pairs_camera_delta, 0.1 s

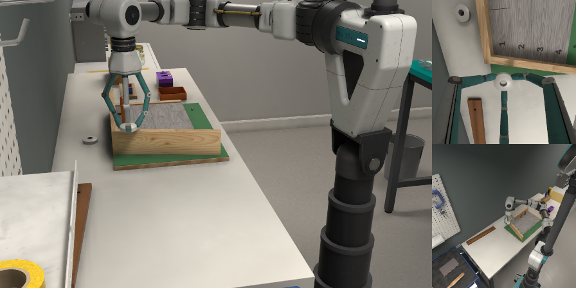R -231 -50 1364, -1 92 40, 93 16 -34, 38, tips 0 -26 198, 21 12 199, -22 13 199. Base. Camera 614, 1 -92 -40

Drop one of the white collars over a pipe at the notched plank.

position x=-16 y=-38 z=+63 rotation rx=-0.1 ry=+6.0 rz=+2.5 grip=-15 thumb thumb_x=+0 thumb_y=+9 thumb_z=-2 index index_x=-11 index_y=-8 index_z=-4 middle middle_x=+11 middle_y=-9 middle_z=-4 | base forward=+0 left=+0 turn_left=+0.0
